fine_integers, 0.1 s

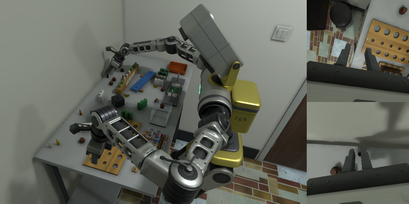R 693 -358 48, 58 12 -81, 20 -98 0, 16. L 438 360 171, 21 0 -98, 0 -100 0, 37. Base. Camera 179 792 833, 13 -76 -64, -97 -22 6
69332,-35822,4791,-29113,-2891,-9538,1564,43800,35995,17078,-31220,-61,-3270,3733,0,0,0

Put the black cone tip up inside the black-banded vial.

69235,-35820,4798,-29149,-2767,-9552,1264,43801,35998,17072,-31221,-61,-3268,3733,1,0,-3
